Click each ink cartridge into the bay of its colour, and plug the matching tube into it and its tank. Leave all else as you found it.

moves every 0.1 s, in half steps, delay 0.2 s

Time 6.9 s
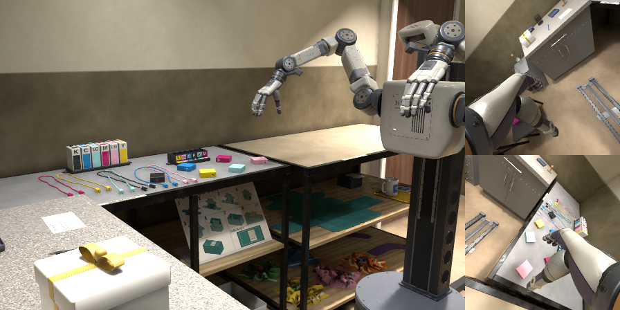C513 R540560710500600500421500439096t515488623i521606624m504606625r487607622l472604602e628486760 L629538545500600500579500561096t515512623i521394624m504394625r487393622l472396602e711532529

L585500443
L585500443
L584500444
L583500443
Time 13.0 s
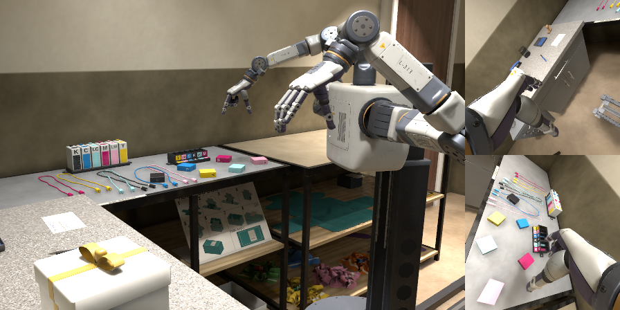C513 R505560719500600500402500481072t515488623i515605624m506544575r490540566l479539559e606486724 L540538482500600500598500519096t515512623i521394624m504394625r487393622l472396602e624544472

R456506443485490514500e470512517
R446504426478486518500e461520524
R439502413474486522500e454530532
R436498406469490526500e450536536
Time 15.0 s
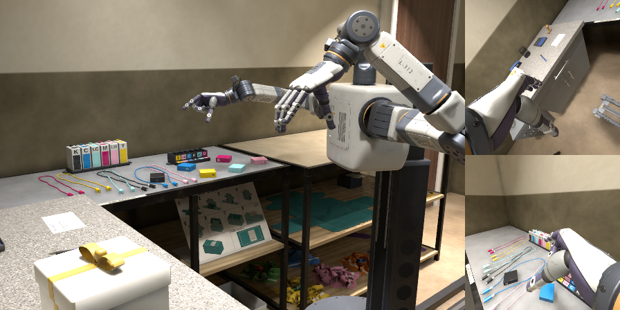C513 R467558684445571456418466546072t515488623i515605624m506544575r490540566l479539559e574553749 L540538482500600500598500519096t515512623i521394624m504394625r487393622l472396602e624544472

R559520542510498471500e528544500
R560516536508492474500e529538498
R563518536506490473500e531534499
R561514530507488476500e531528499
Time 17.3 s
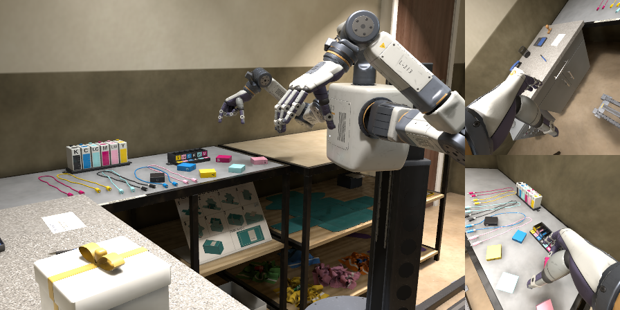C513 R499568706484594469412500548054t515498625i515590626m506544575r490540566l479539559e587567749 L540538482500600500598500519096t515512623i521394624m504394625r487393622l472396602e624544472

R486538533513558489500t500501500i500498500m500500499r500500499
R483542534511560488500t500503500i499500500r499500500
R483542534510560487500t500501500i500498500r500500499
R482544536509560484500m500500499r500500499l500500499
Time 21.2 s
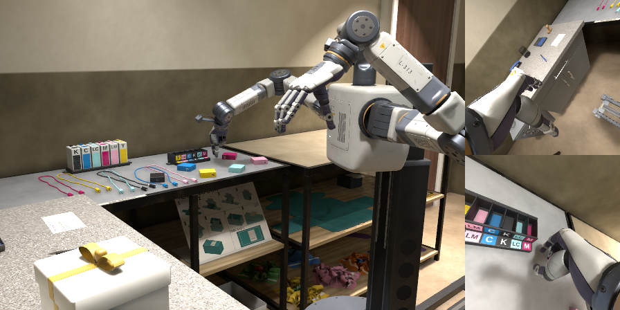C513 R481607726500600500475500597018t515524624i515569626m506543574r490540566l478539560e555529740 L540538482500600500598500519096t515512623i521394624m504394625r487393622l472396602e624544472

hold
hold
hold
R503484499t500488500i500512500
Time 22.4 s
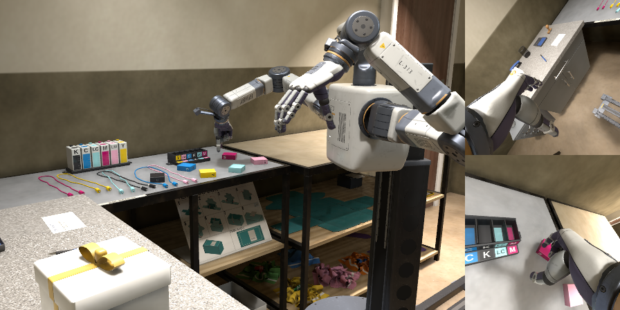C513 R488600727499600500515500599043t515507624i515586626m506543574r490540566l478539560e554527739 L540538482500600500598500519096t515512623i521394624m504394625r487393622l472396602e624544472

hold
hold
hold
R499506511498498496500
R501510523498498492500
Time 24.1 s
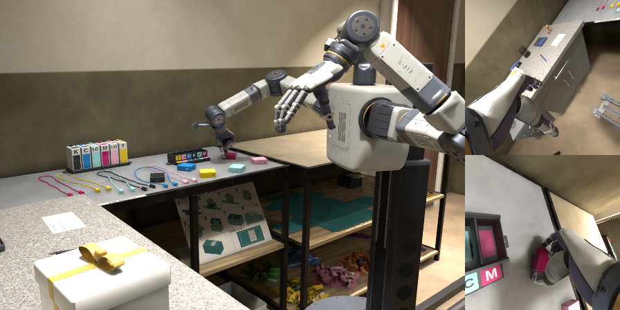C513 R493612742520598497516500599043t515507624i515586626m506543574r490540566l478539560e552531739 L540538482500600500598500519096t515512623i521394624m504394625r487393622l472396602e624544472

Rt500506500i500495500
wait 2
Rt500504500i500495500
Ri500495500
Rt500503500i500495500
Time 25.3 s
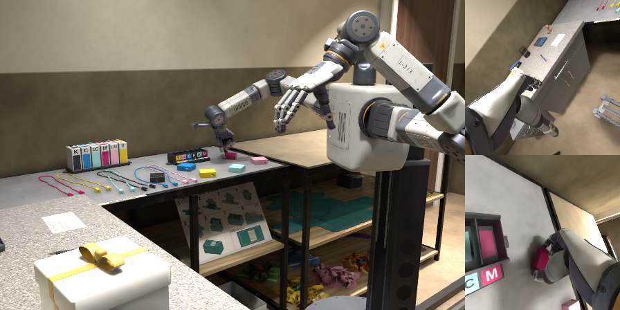C513 R493612741520598497516500599034t515513624i515580626m506544573r490540565l478539558e552530739 L540538482500600500598500519096t515512623i521394624m504394625r487393622l472396602e624544472

R521466496
R528468495
R531470494
R527472497
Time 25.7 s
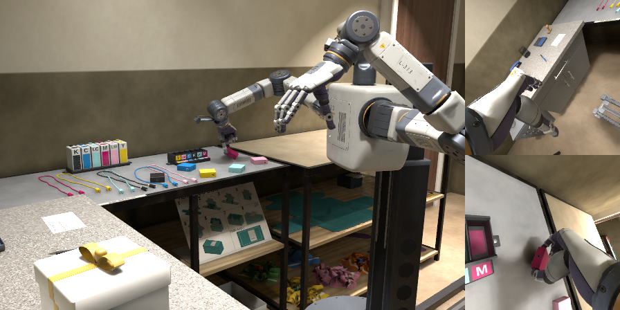C513 R497605741519598497516500599034t515513624i515580626m506544572r490540564l479539558e558531742 L540538482500600500598500519096t515512623i521394624m504394625r487393622l472396602e624544472

R520474497
R510480499
R503486499
R500492500
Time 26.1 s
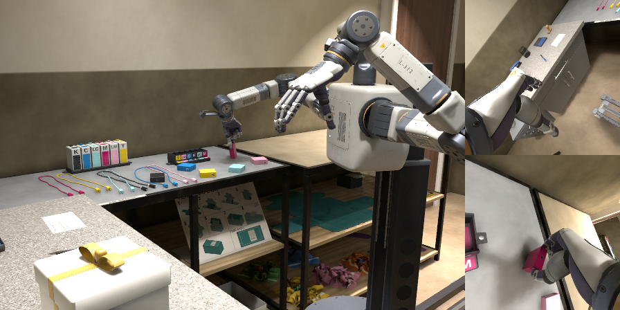C513 R501600740519598497516500599034t515513624i515580626m506544572r490540564l479539558e563534745 L540538482500600500598500519096t515512623i521394624m504394625r487393622l472396602e624544472

hold
hold
hold
R496478500499496502500t500506499i500494499r500501499l500500499
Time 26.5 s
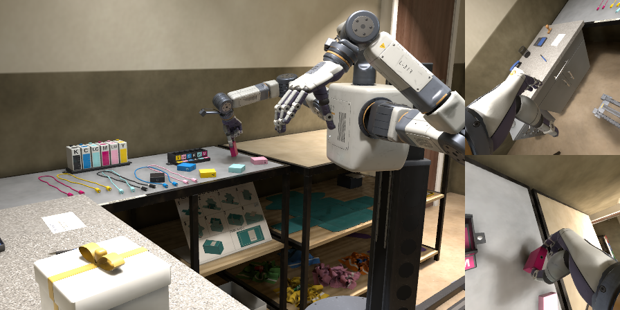C513 R501599740520598497516500599034t515513624i515580626m506544572r490540564l479539558e564534745 L540538482500600500598500519096t515512623i521394624m504394625r487393622l472396602e624544472

R489458499501490503500t501511499i501490499m500500497r500500497l500500498e507484499
R466444495502476508500t500512499i501488499l501501497e502458492
R442440492502462513500t500513499i501488499m500500497r500500497e495454488
R423444493501452514500m500500497r500500497l501501498e493466489
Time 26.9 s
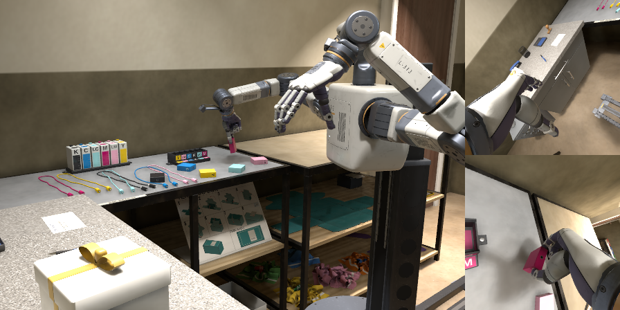C513 R498591740517599499508500600032t515514624i515578625m506544570r490540562l479540556e564530745 L540538482500600500598500519096t515512623i521394624m504394625r487393622l472396602e624544472

R414454493498448515500m500500497l500500498e492478491
R410464493497446517500i501487498m500500497r500501497l500500498e493482492
R410468493496446519500e494490494
R420476496496450516500m500500497r500501498l500501498e498500499
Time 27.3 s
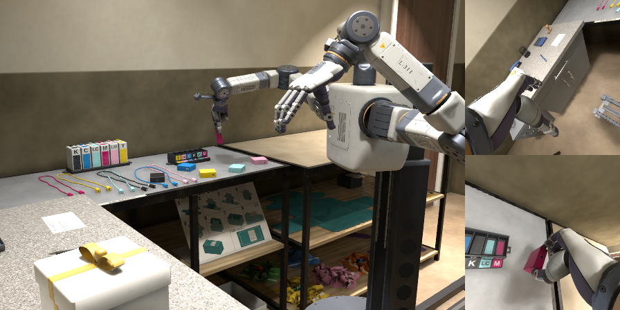C513 R480581738506600502471500596032t515514624i515578626m506544566r490540559l479540553e562524742 L540538482500600500598500519096t515512623i521394624m504394625r487393622l472396602e624544472

R435488497495456513500e500514504
R457504499494466510500i501488498m500501498r500501498e507520508
R479518500495478509500
R493514501497488505500
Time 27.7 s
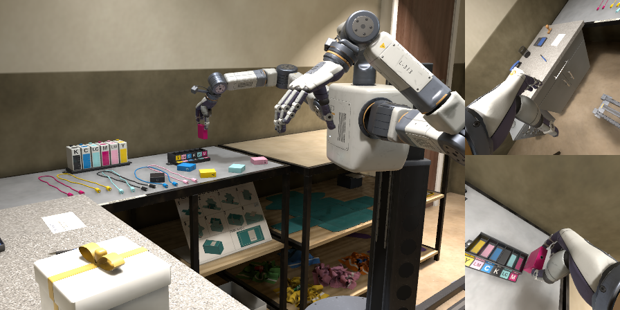C513 R466578737497600499442499581032t515514625i515578625m506544563r490541557l478541552e562525742 L540538482500600500598500519096t515512623i521394624m504394625r487393622l472396602e624544472

Rr499501499l500501499
hold
hold
R500510500
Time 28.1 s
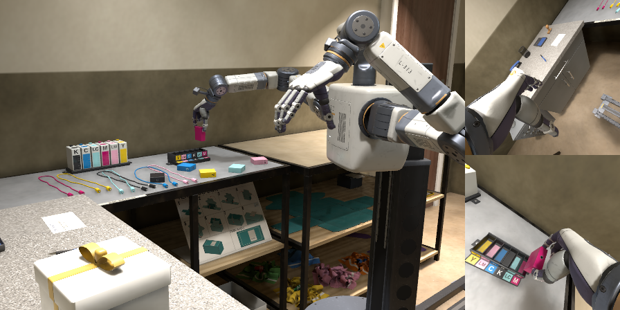C513 R465580737495600498438498578032t515514625i515578625m506545563r490542556l478542551e563527743 L540538482500600500598500519096t515512623i521394624m504394625r487393622l472396602e624544472

R500522500498498499500
R500534500499498497500
R499538502
R500540500
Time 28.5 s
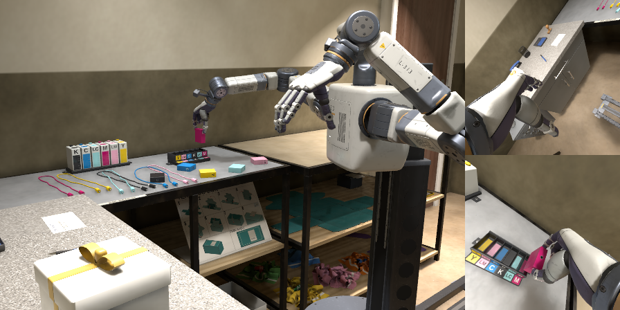C513 R465584737495600497437499578032t515514625i515578625m506545563r490543555l478542551e562528743 L540538482500600500598500519096t515512623i521394624m504394625r487393622l472396602e624544472

R500538500
R500530500
R500520500
R500510500
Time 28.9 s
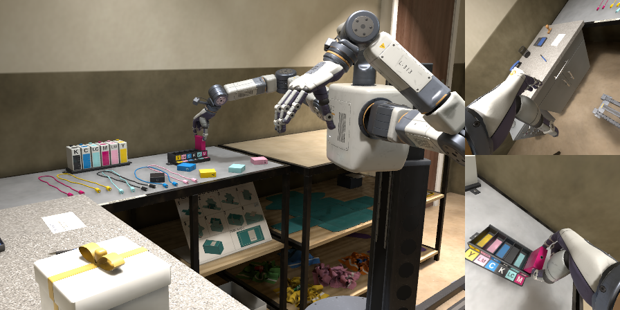C513 R464592737496600497437499578032t515514625i515578625m506545563r490543555l478542551e561529743 L540538482500600500598500519096t515512623i521394624m504394625r487393622l472396602e624544472

hold
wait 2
Rt502523496i503478496m500500501r500500501l501499501
R500502500t503538489i505464489r500500502
R500510500t504544485i506458485r500500501
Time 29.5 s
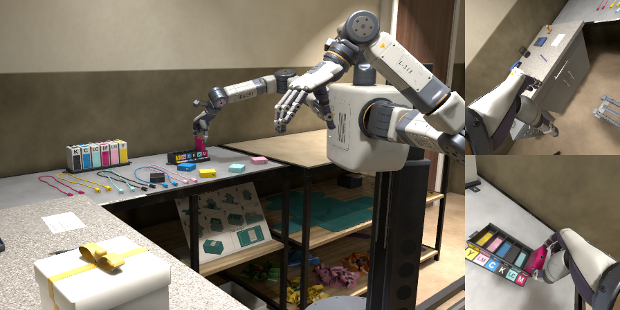C513 R464593737496600497437499578032t515514624i515578625m506545563r490543555l478542551e561529743 L540538482500600500598500519096t515512623i521394624m504394625r487393622l472396602e624544472

R500516500t504545484i505457483
R502522501m500500499r500501499
R501530503i506456483
R499536502l500501499
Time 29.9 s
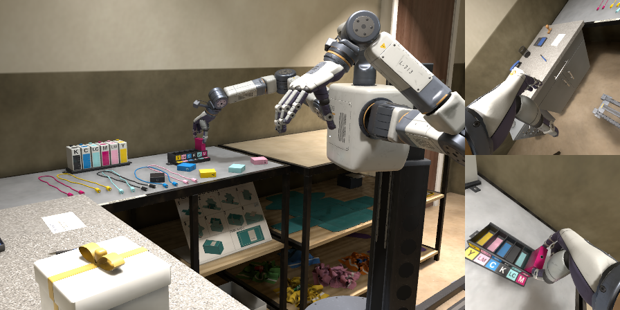C513 R465594737495600497437499578030t515516624i516578625m506545564r490542557l478541552e561529743 L540538482500600500598500519096t515512623i521394624m504394625r487393622l472396602e624544472

R499536502
R502538505
R501542507
hold
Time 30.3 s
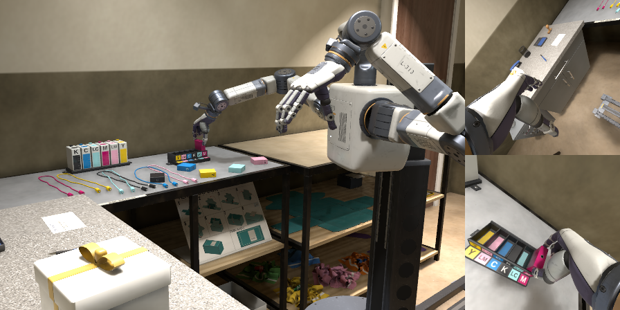C513 R464596736494600498437498578030t515517624i514579625m506545563r490543556l478542551e560530743 L541538481500600500598500519096t515512623i521394624m504394625r487393622l472396602e624544472

R500526504
hold
hold
R500516504
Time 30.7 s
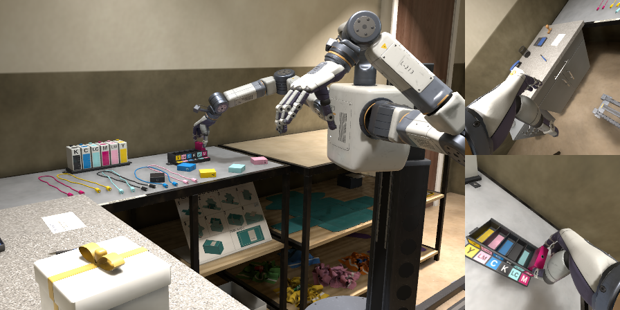C513 R464598736495600497437499578030t514517624i514579625m506545563r490543556l478542551e560530743 L541538481500600500598500519096t515512623i521394624m504394625r487393622l472396602e624544472

R500508504
R500502504
R500498504
hold
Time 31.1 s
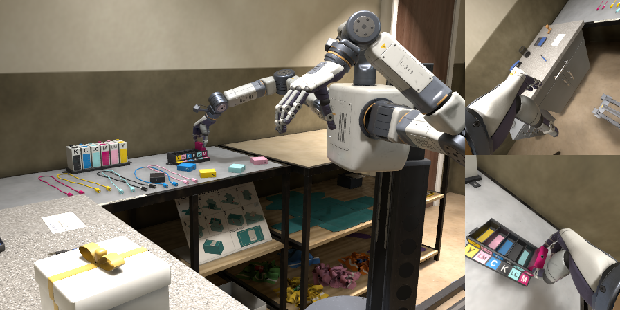C513 R464598737495600497437499578030t515516624i514578625m506545563r490543556l478542551e560530743 L540538482500600500598500519096t515512623i521394624m504394625r487393622l472396602e624544472

hold
R499496502
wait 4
Rt502523495i503476495
Rt500501500i500499500
R499498502t500498500i500502500
Rt500497500i500505500
Rt500489499i500511500m500499503r500499502l500499501
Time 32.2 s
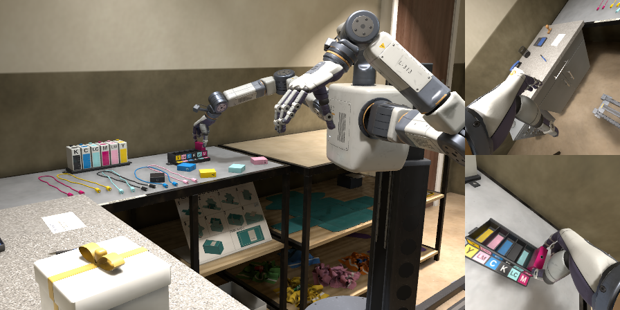C513 R464598737496600497437499578034t515513624i514579625m506545563r490543556l478542551e560530743 L540538482500600500598500519096t515512623i521394624m504394625r487393622l472396602e624544472

Rm500500506r500500504l501497503
Rt500493500i501504500m500498507r500499505l500498504
Rt500500501i501499500m500500506r500497505l501498506
Rt500503501m500500505r500497504
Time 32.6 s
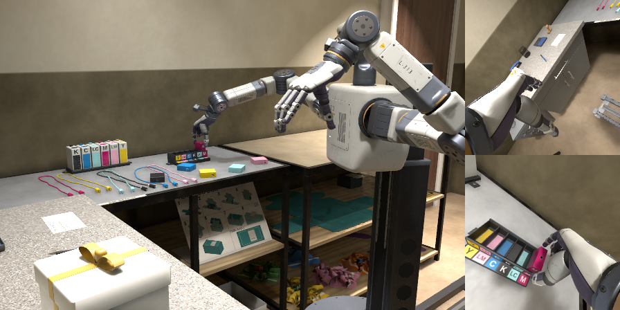C513 R464598737496600497437499578048t515504624i514589625m506544568r490543560l478540553e560530743 L540538482500600500598500519096t515512623i521394624m504394625r487393622l472396602e624544472

Rm500501504r500498503l501500504
R501488498r500500502l500500502
R504466493500504500500r500500502l500500502
R512454470499508502500
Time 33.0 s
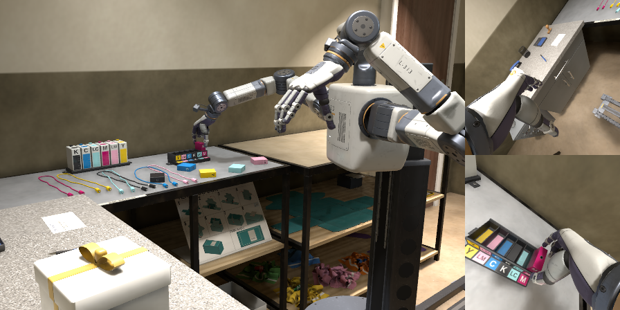C513 R464597737496600497437499578044t515506625i515587625m506544574r490540564l479539558e560530743 L540538482500600500598500519096t515512623i521394624m504394625r487393622l472396602e624544472

R524460433496514502500r500500502
R534472404495518504500
R536486392497520505500
R536496387497520505500
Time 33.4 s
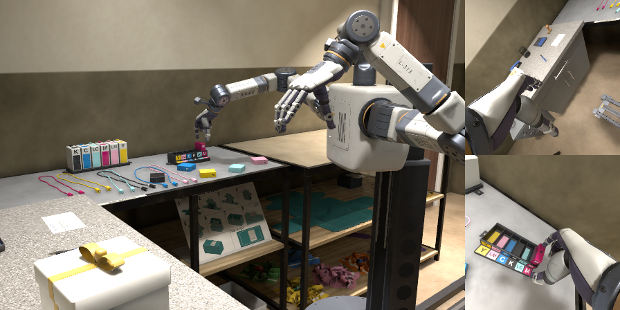C513 R469589724493600496445500583044t515506625i515587625m506544574r490540566l478539560e560526742 L540538482500600500598500519096t515512623i521394624m504394625r487393622l472396602e624544472

R539502387496520502500
R539506387495520504500
R537512386497520505500e441462446
R537516386497520505500
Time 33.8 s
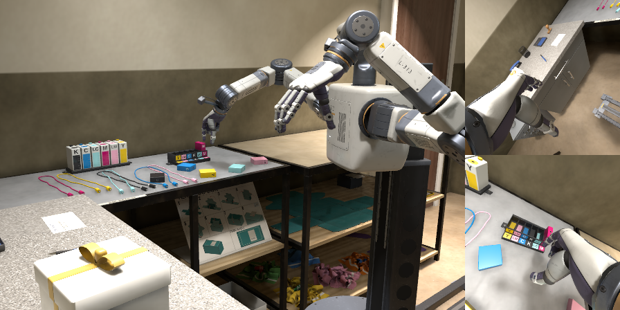C513 R477588700488599495458499591044t515506625i515587625m506544574r490540566l478539560e552516734 L540538482500600500598500519096t515512623i521394624m504394625r487393622l472396602e624544472

R538520388496520502500
R535526393496518502500
R529534404497518505500
R520538428497516505500
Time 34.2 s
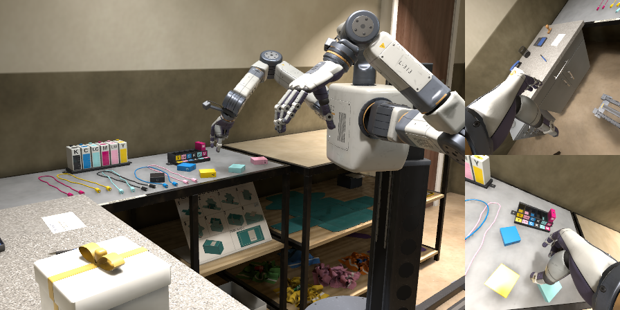C513 R485592677484599496472499596044t515506625i515587625m506544574r490540566l478539560e538509718 L540538482500600500598500519096t515512623i521394624m504394625r487393622l472396602e624544472

R507538460498512503500
R499528486499508502500
R499514497
hold
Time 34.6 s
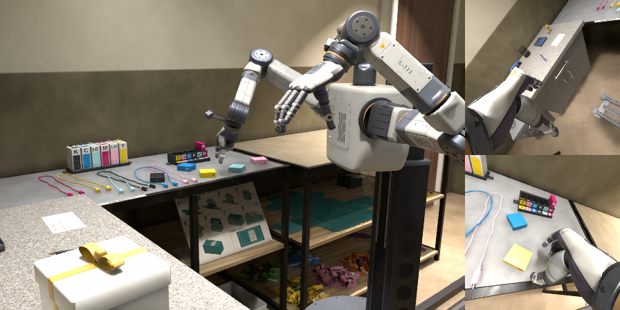C513 R488600666480598497481499598044t515506625i515587625m506544574r490540566l478539560e529510706 L540538482500600500598500519096t515512623i521394624m504394625r487393622l472396602e624544472

hold
hold
R493508501
R485518498
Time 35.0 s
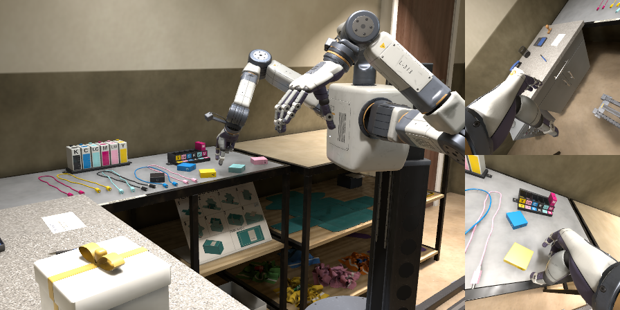C513 R488600666480598497481500598044t515506625i515587625m506544574r490540566l478539560e528510706 L540538482500600500598500519096t515512623i521394624m504394625r487393622l472396602e624544472

R480528495
R478534494
R481536496
R488536498
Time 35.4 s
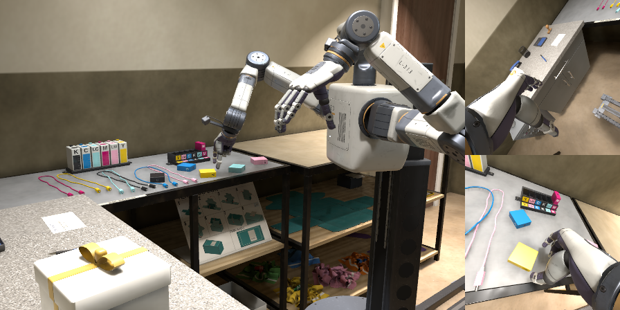C513 R484606666480598497481500598044t515506625i515587625m506544574r490540566l478539560e525513703 L540538482500600500598500519096t515512623i521394624m504394625r487393622l472396602e624544472

R492528498
R494518499
R498510499
hold
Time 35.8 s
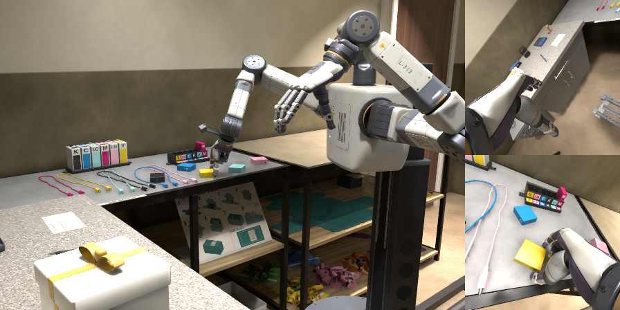C513 R482612665480598497481500598044t515506625i515587625m506544574r490540566l478539560e522516701 L540538482500600500598500519096t515512623i521394624m504394625r487393622l472396602e624544472

hold
hold
Rt500503500i500494501
hold
Rt500503500i500494500
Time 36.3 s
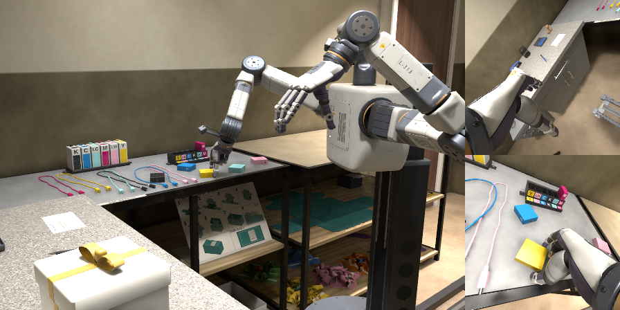C513 R482612665480598497481500598043t515507625i515586625m506544574r490540566l478539560e522516701 L540538482500600500598500519096t515512623i521394624m504394625r487393622l472396602e624544472

Rt500503500i500496500
Rt500503500i500495500
Rt500503500i500495500
Rt500503500i500495500
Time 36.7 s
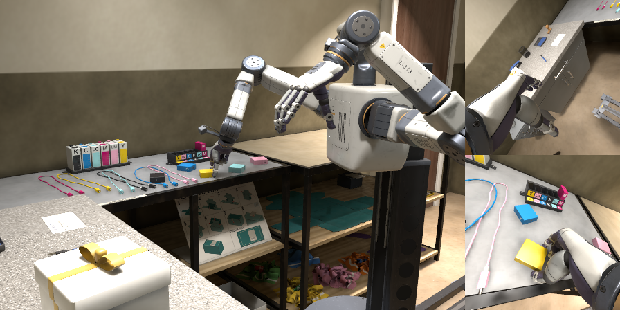C513 R482612665480598497481500598036t515511625i515579626m506544574r490540566l478539560e522516701 L540538482500600500598500519096t515512623i521394624m504394625r487393622l472396602e624544472

Rt500501500i500498500r500500499
R497494501m500500499l500500499
R496486500r500501498e504500509
R489476499m500500498l501500498e505494507
R483470497t500502500i500498500
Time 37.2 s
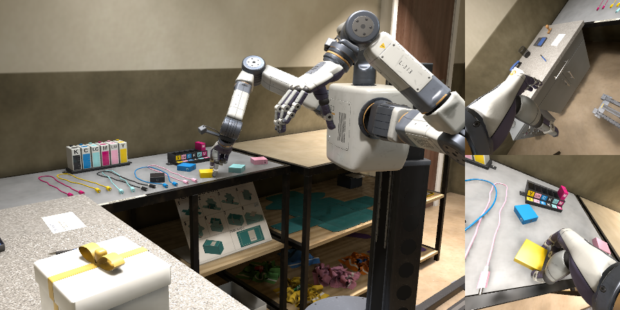C513 R481611665480598497481500598035t515511625i515578626m506544573r490540566l478539559e523516702 L540538482500600500598500519096t515512623i521394624m504394625r487393622l472396602e624544472

R475466495500502500500r500500499
R471466495
R472470493
R475472495
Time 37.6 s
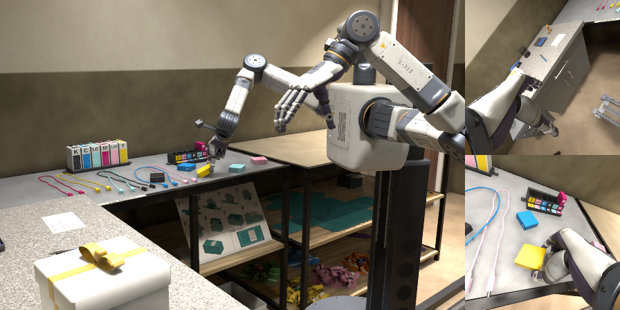C513 R477605664480598497482500598035t515511625i515578626m506544572r490541564l479539558e524513701 L540538482500600500598500519096t515512623i521394624m504394625r487393622l472396602e624543472

R485476498
R494482499
R500490500
R500496500
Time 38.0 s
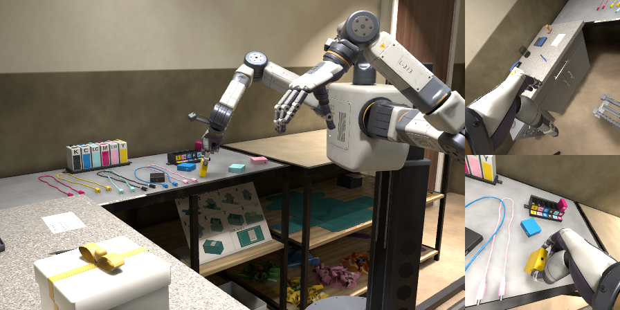C513 R473599664480598497482500598035t515511625i515578626m506544572r490540564l479539558e524511701 L540538482500600500598500519096t515512623i521394624m504394625r487393622l472396602e624543472

R500498500
hold
hold
R497476505500496500500t501507499i501494499m500500499
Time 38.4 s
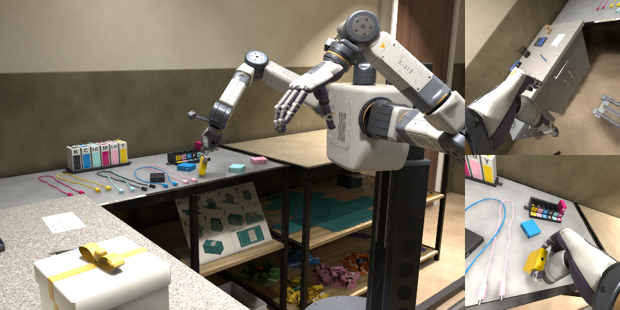C513 R473599664480598497482500598035t515511625i515578626m506544572r490540564l479539558e524511701 L540538482500600500598500519096t515512623i521394624m504394625r487393622l472396602e624543472

R489452515499492497500t501511499i501489498m500500497r500500497l500501498
R471442543501488494500t501513499i501488498
R451446571503484490500t501513499i501487498m500500497l501500498
R439454587504480489500m500500497r500500497l500501498
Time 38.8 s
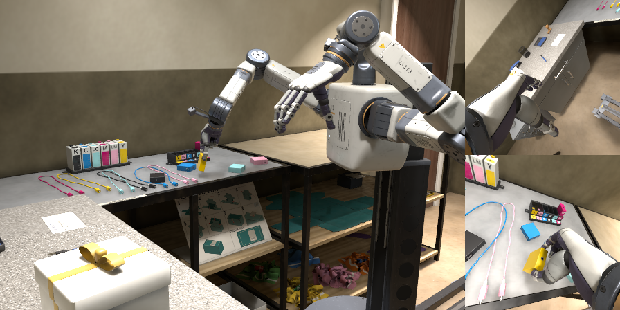C513 R471592666482598496478500598033t515512624i515576625m506544570r490540562l479540557e528508705 L540538482500600500598500519096t515512623i521394624m504394625r487393622l472396602e624543472

R433462593503478490500m500500497l500501498e525512544
R431466597503478490500m500500497r500500497l500500498e519518539
R433470598504478489500m500500497r500501497l500501498e510518527
R430474598506478490500
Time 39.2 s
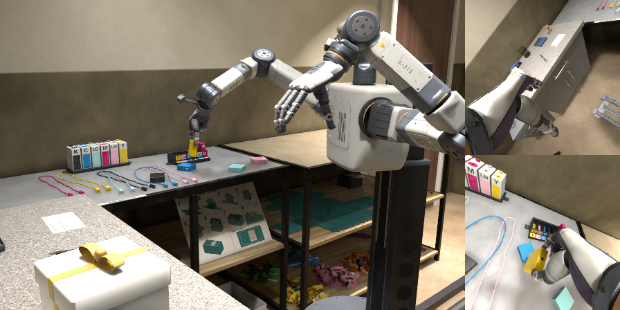C513 R458583684490599496464500593033t515512624i515576625m506544566r490540559l479541554e534510714 L540538482500600500598500519096t515512623i521394624m504394625r487393622l472396602e624544472

R431482597508476491500
R435490590507478492500m500501498r499501499l500501498
R443496576507480492500
R460508553506482494500
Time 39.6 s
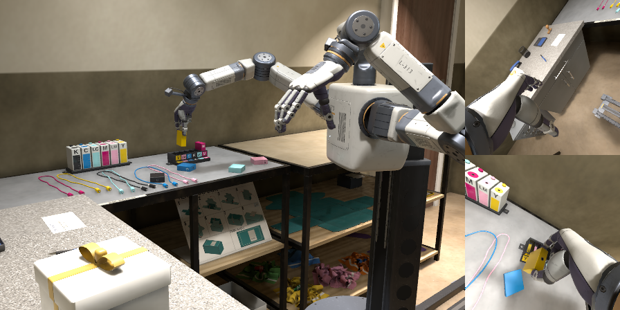C513 R444578706499600499449500586033t515512624i515576625m507544564r490541557l478541552e533514716 L540538482500600500598500519096t515512623i521394624m504394625r487393622l472396602e624544472

R476518530505486496500t500513499r500501499
R489514512504492498500
hold
R499500497
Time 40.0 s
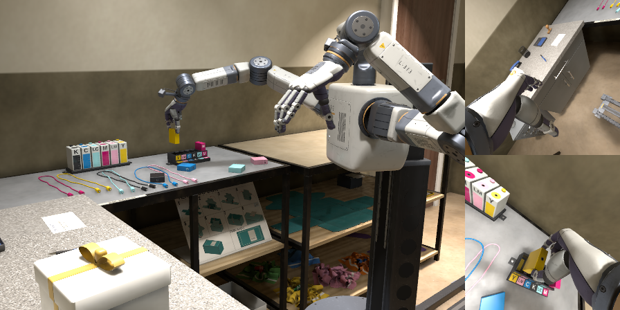C513 R436580716504600503440501580034t515512624i515576625m507545562r490542556l478542551e530517714 L540538482500600500598500519096t515512623i521394624m504394625r487393622l472396602e624544472

hold
hold
hold
R500510500
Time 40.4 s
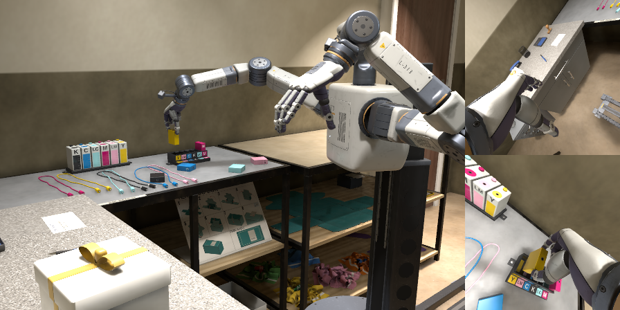C513 R436580716504600503439500579034t514512624i515576625m507545562r490543556l478542550e530517714 L540538482500600500598500519096t515512623i521394624m504394625r487393622l472396602e624544472

R500520500499500502500
R502532501
R502540501
R500542500
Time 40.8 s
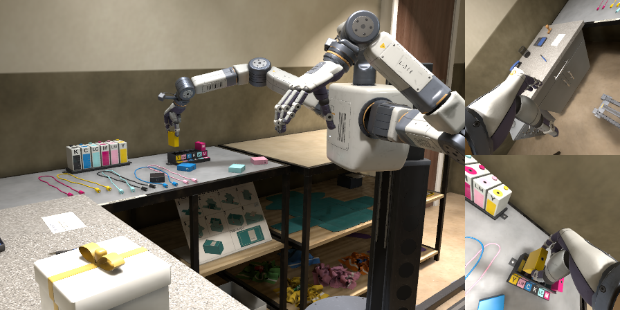C513 R436584716503600503439500579034t514512624i515576625m507545562r490543556l478542550e530519715 L540538482500600500598500519096t515512623i521394624m504394625r487393622l472396602e624544472

R500538500
R500530500
R500520500
R500510500
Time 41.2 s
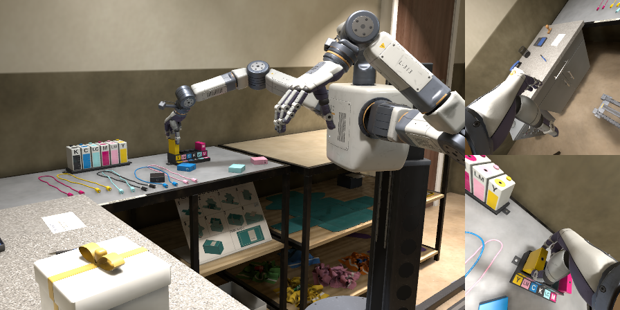C513 R436592716503600503439500579034t514512624i515576625m507545562r490543556l478542550e528521715 L540538482500600500598500519096t515512623i521394624m504394625r487393622l472396602e624544472

R500504500
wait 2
Rt502524496i503478495m500500502r500500501l501499501
R500504500t503538490i505464488l501499502
R500510500t504545486i506458483m500500501l500500501
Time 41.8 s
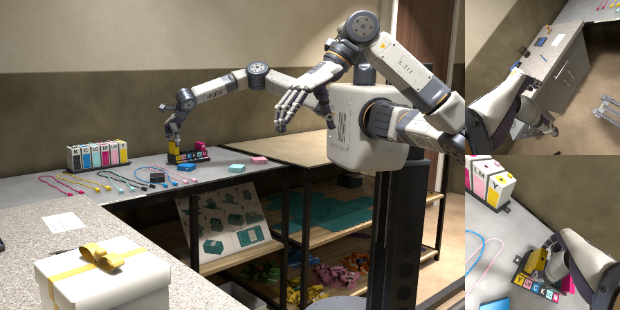C513 R436593716503600503439500579033t514512624i515576625m507545563r490543556l478542551e528522715 L540538482500600500598500519096t515512623i521394624m504394625r487393622l472396602e624544472

R500516500t504545485i506457482
R499524502m500500499r500501499
R499532502
R498532503
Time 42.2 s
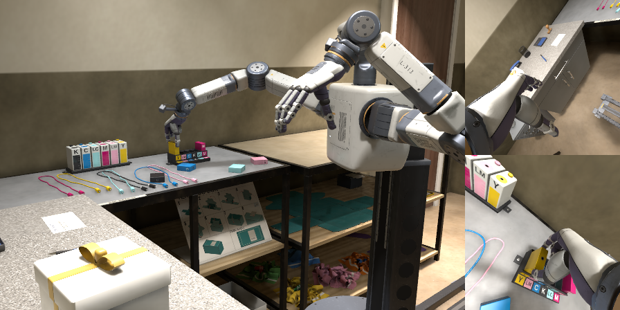C513 R436595716503600503439500579031t514514624i515576625m506545564r490543557l478542551e528523715 L540538482500600500598500519096t515512623i521394624m504394625r487393622l472396602e624544472

R502534504
R502540505499500497500
R501544507
hold
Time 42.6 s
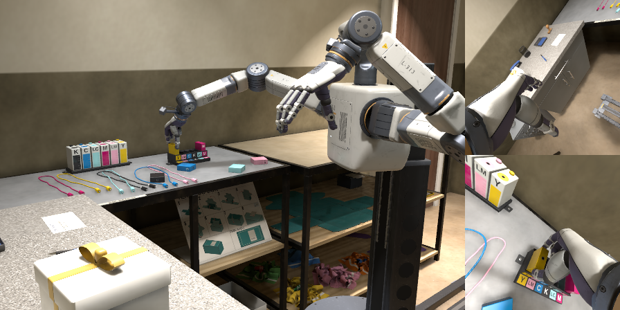C513 R436596715502600503439499579031t514514624i515576625m507545563r490543556l478542551e527524714 L541538481500600500598500519096t515512623i521394624m504394625r487393622l472396602e624544472

R498530503
hold
hold
R498514503
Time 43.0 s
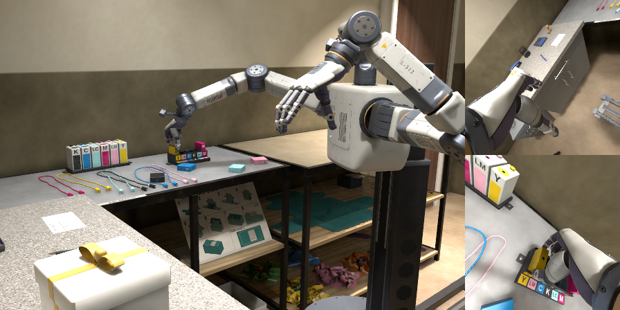C513 R436598715503600502439500579031t514514624i514576625m507545563r490543556l478542551e527524714 L541538481500600500598500519096t515512623i521394624m504394625r487393622l472396602e624544472

R500506504
R498500503
R499496502
R499496502
